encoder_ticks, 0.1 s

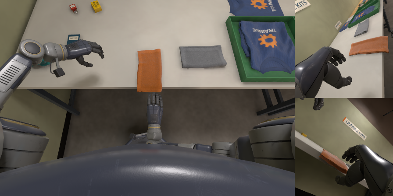R joints -89 -6 8 53 -99 -87 134, 352 -18 7, 85 -1 -53, 53 0 85, 56, tips 15 12 124, 21 83 125, 4 83 125, -12 83 122, -28 85 109. L joints -102 -60 82 87 109 -46 -65, 491 238 163, 18 -26 -95, -55 77 -31, 50, tips 15 -15 124, 21 -79 125, 4 -80 125, -13 -79 122, -28 -82 109. Torso joints 686. Base. Head 0 69. Camera 88 1 720, 36 0 -93, 0 -100 0
1030,1977,2143,2654,923,1059,3570,56,15,12,124,21,83,125,4,83,125,-12,83,122,-28,85,109,886,1361,2983,3035,3292,1522,1307,50,15,-15,124,21,-79,125,4,-80,125,-13,-79,122,-28,-82,109,686,0,0,2048,2047,2830

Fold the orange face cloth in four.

1032,1979,2146,2652,919,1063,3571,56,15,11,124,21,83,126,4,83,125,-12,83,122,-28,86,109,886,1361,2983,3035,3292,1522,1307,50,15,-15,124,21,-80,125,4,-80,125,-13,-79,122,-28,-82,109,686,0,0,2048,2047,2830
